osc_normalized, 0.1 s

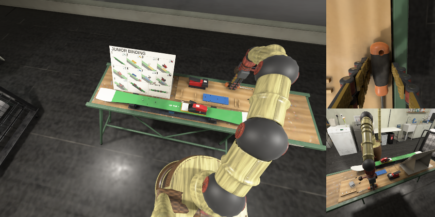R 736 -218 32, 0 0 -100, 100 -7 0, 42. Base. Camera 44 197 873, 45 6 -89, 14 -99 0

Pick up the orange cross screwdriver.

[0.000, 0.000, 0.000, 0.000, 0.000, 0.000, 0.58, 0.000, 0.000, 0.000]
